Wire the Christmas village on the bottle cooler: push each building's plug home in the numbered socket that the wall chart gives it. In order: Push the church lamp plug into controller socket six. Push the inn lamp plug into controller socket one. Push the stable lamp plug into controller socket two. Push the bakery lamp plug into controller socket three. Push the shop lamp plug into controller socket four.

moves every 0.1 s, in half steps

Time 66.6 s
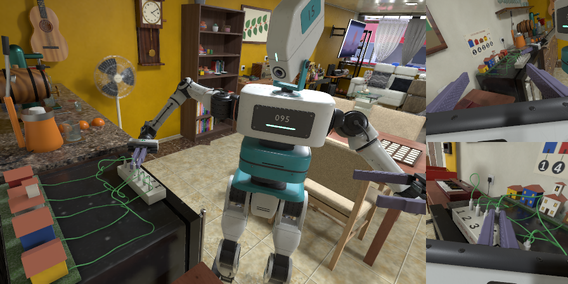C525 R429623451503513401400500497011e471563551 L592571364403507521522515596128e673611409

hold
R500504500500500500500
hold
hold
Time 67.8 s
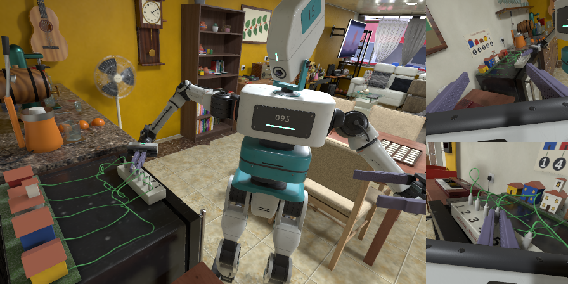C525 R428627451503512401400499497011e470567550 L592571364402507521522515596128e673611409

R498518501
R498522501
R498522501
R498524501
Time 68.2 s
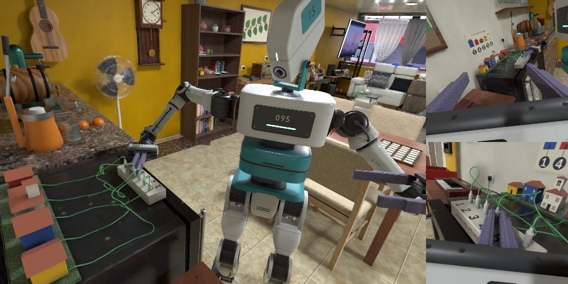C525 R428629451503511401400499497011e469569549 L592572364402507521522515596128e673611409

hold
hold
R498510501
R498504501
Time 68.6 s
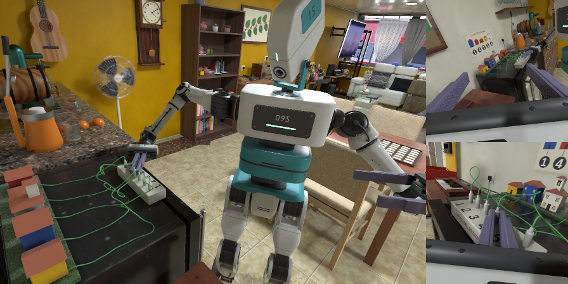C525 R428629451503512401400499497011e469569549 L592572364402507521522515596128e673611409

hold
hold
hold
R500500500500500500500
hold
hold
hold
R500500500500500500510
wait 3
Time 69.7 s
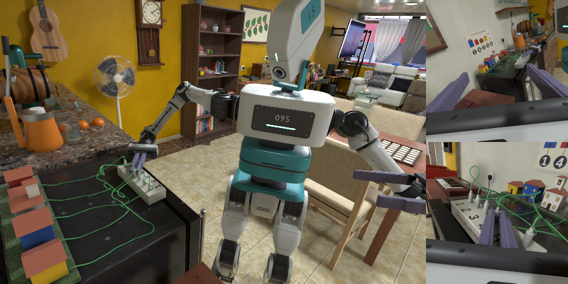C525 R428629451503512401400500497011e469568550 L592571364402507521522515596128e673611409

hold
hold
hold
hold
R499486517498500501500
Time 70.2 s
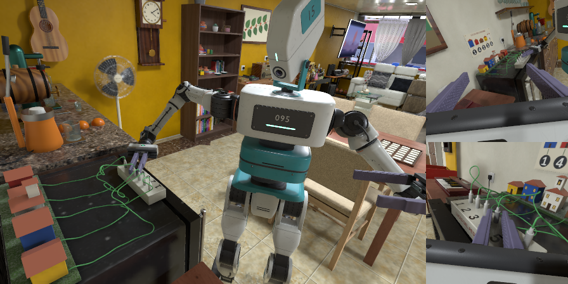C525 R428629451503512401400500497021e469568550 L592571364402507521522515596128e673611409

R498468537494500500500
R498442545485500499500
R500418544478500499539
R500404536478500499500e531476517 Le500500500
